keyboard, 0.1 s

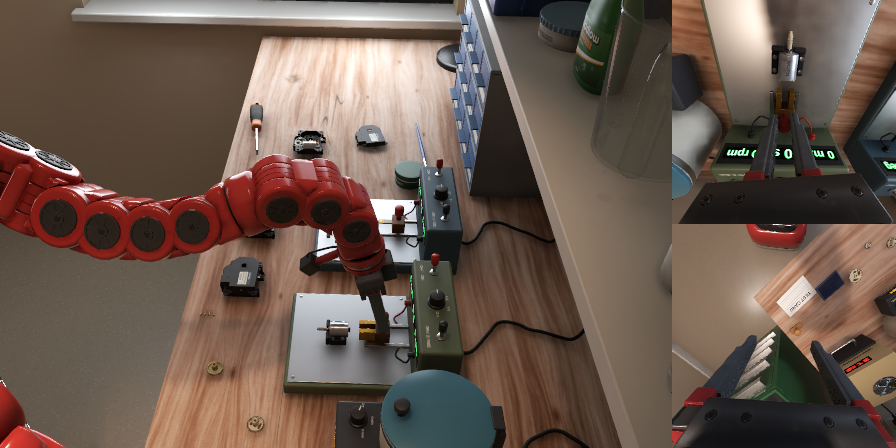R -182 591 170, 0 100 0, 74 0 68, 80. L 76 803 702, 23 97 3, -13 0 99, 17. Camera 879, 0 65 76, 100 0 0

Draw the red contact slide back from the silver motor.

L> d2 x17
